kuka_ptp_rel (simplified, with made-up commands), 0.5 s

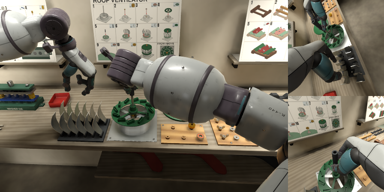R joints 128 34 -85 117 -130 80 -60, 762 56 185, 23 48 -84, 91 -41 1, 4, tips 22 41 153, 24 74 154, 9 56 78. L joints 140 57 -89 111 97 -88 -2, 659 252 196, -15 42 -89, -54 72 43, 25, tips 22 -27 153, 22 -90 155, 9 -54 92. Torso joints 309. Base. Camera 196 -264 574, 75 36 -55, 41 -91 -3

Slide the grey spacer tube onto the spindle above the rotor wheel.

R: PTP_REL {A1 -3.23, A2 0.30, A3 -2.12, A4 0.55, A5 -4.54, A6 -1.64, A7 1.68}
R: GRIP(0.0)
L: PTP_REL {A1 0.18, A2 -0.04, A3 0.10, A4 -0.07, A5 0.11, A6 -0.15, A7 -0.01}
SET_torso({t1 -2.0})
